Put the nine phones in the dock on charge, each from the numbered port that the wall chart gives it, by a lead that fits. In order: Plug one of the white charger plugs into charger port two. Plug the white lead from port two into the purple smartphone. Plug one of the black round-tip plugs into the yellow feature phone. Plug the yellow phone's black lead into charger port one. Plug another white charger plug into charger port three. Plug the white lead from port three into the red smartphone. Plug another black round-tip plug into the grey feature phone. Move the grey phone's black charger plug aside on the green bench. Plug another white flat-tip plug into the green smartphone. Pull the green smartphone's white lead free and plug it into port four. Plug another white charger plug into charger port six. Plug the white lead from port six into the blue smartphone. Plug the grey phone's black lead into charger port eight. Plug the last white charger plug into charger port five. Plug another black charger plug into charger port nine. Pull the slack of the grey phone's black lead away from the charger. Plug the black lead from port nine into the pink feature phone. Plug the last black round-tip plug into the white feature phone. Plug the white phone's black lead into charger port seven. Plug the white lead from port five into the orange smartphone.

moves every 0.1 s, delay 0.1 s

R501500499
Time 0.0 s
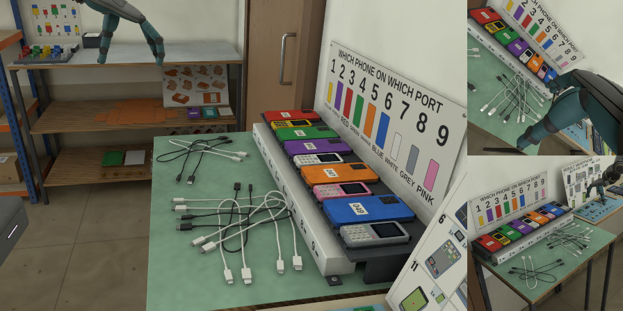C527 R456544415500600500600500509081t513490603i518589604m503590605e366510365

Rm500499500
Ri498500500m500484499
Ri496500500m500463488
Ri496500500m501453468
Ri497500500m502466463
hold
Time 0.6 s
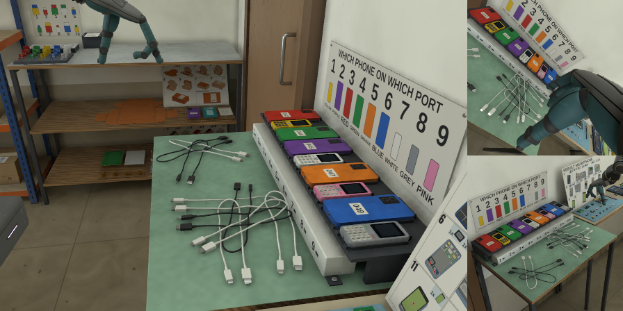C527 R456544415500600500600500509062t513490603i514589604m504540577e366510365

hold
Rm500499494
hold
B500502500
B501508501
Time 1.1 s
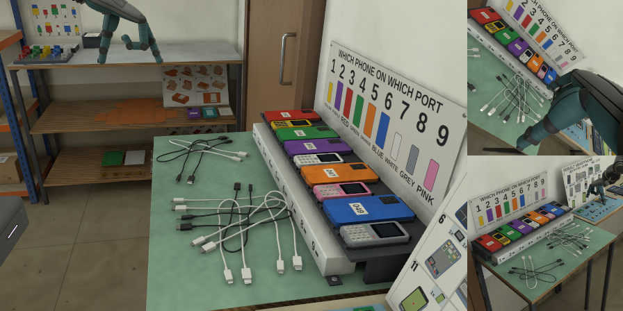C527 R456544415500600500600500509061t513489603i513589604m505536563e366511366

B503516501
B505524502
B506531503
B507538504
B508545504
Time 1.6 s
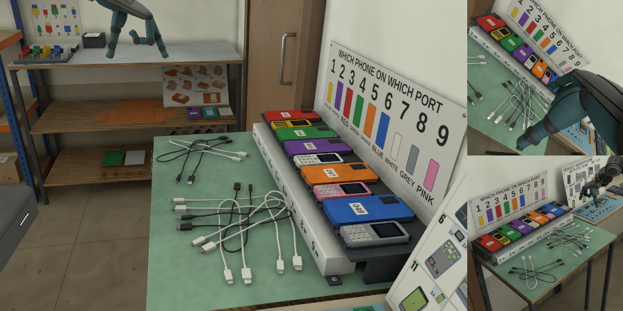C527 R456544429500600500600500509061t513489603i513589604m505536563e368511379

B509552504
B510557505
B511562505
B511565506
B512568506
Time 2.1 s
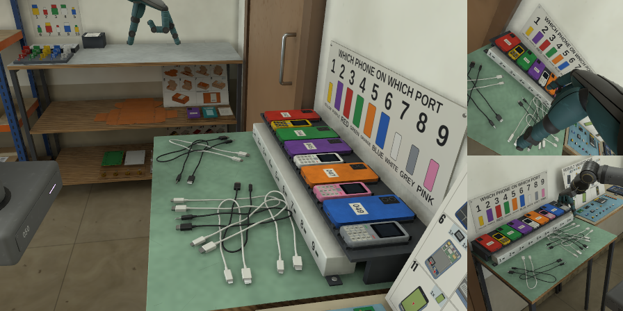C527 R458544459500600500599500511061t513489603i513589604m505536563e369511404

B512570506
B513572506
B513572506
B513571506
B512570506
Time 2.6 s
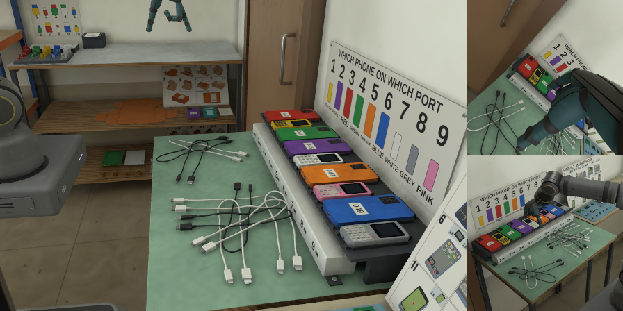C527 R459544503500600500599500514061t513489603i513589604m505536563e372511450

B512567506
B511563506
B510559505
B509554505
B509548504
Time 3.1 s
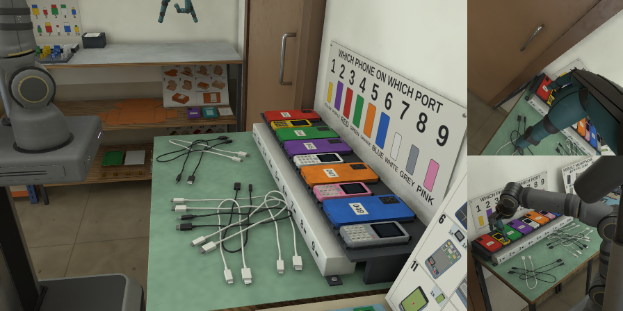C527 R459544539500600500599500516061t513489603i513589604m505536563e373510483

B508542504
B506535503
B505528502
R500499498 B503520501
B502512501
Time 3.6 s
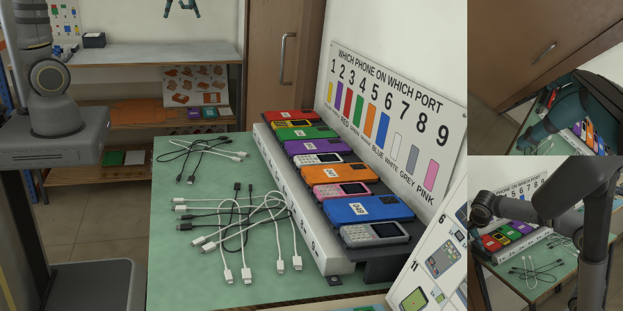C527 R458544558500600500599500516061t513489603i513589604m505536563e373510501

hold
hold
hold
hold
hold
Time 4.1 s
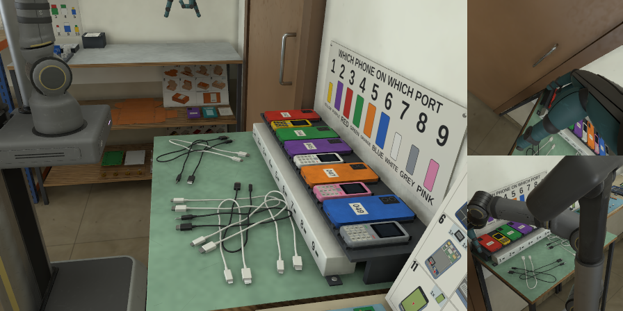C527 R458544559500600500599500517061t513489603i513589604m505536563e373510502

R501503499e500503500
R501510498e500510500
R501519499e500519500
R501528499e499525500
R501532499e499528499
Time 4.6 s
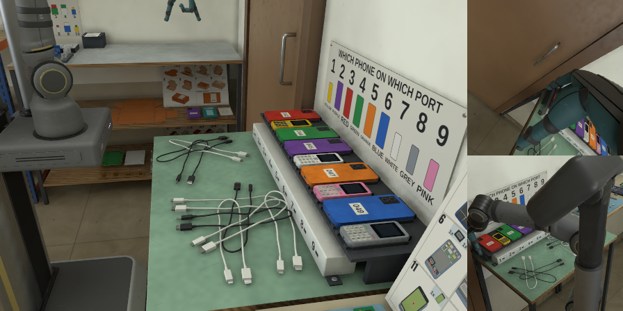C527 R458549559500600500599500517061t513489603i513589604m505536563e373515502

R501532499e499528499
R501529499e500528499
R500526499e500528500
R500519499e501526501
hold
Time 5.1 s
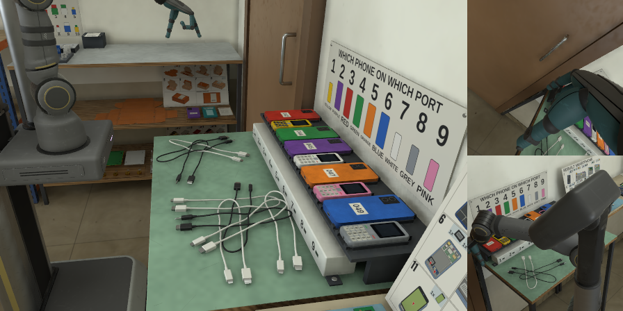C527 R458561558500600500599500517061t513489603i513589604m505536563e373527502

hold
R501501500
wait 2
R502501499
R505502496499500501500
R513506489498499503500
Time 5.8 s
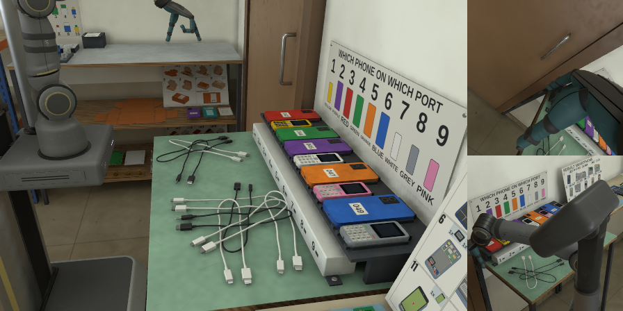C527 R459562558500600500599500517061t513489603i513589604m505536563e373529502

R524512479497498506500
R536519466497497509500
R546524452498496512500
R554528438499494512500
R559532423501493512500e546509500
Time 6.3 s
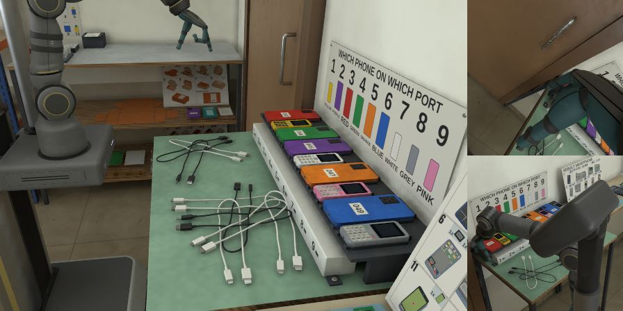C527 R472569544487599496597513521061t513489603i513589604m505536563e383529506

R560534408504492509500e550512490
R557535394507491505500e551515478
R550535383509491500500e547518468
R541534377509493496500
R530533377508494492500
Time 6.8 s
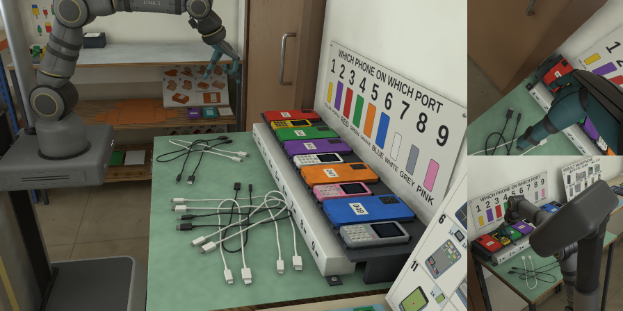C527 R495583503480598502592518534061t513489603i513589604m505536563e403536498

R519529383506496489500
R509525395504497488500
R503520413502498489500
R499515436501499491500
R499509461
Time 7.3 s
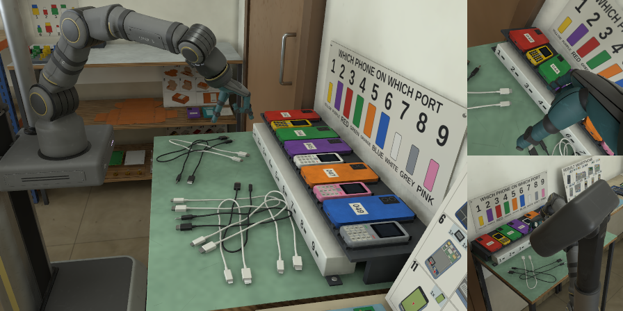C527 R500593463494599508592503539061t513489603i513589604m505536563e410544481

R499504481500500497500
hold
hold
hold
R500503504500507498500t500501500i500499500
R499505508501514497500t500507501i500494501
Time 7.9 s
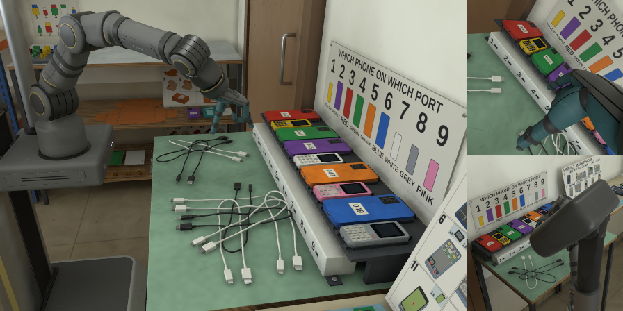C527 R500595458496600508592500538061t513489603i513589604m505536563e410544480

R498507512500520498500t500510499i500489496
R497507514500522501500t500512494i500485489
R497508515499523504500t500513487i500487487
R498508514499524505500t500510488i500490491
R498508515500524505500t500511492i501490497
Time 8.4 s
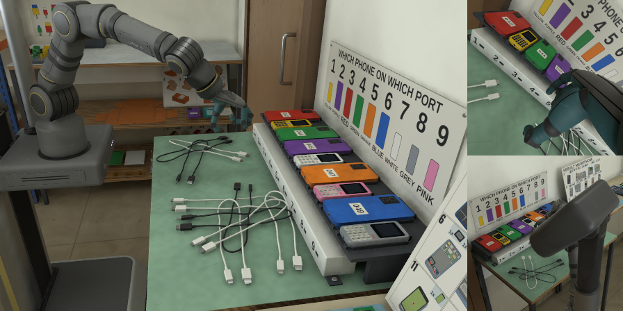C527 R499597462499600509599500515036t513505598i513570595m505536563e405539486

R498509515500524505500t501510497i501493499
R498509514500524505500t501506499i501495500
R498509514500524504500t500503500i500497500
R498508514501524504500
R498508514501523503500
